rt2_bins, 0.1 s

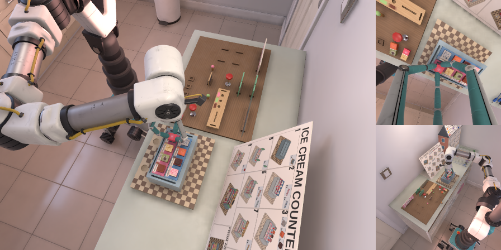R 507 -352 964, -2 -2 -100, 3 -100 2, 17, tips 0 -13 198, 14 5 199, -16 6 199. Base. Camera 695 -618 1615, -22 43 -88, 92 39 -4

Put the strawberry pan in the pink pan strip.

0 129 128 127 125 126 126 251 128 128 128 128 128 128 128 128 128 128 128 128
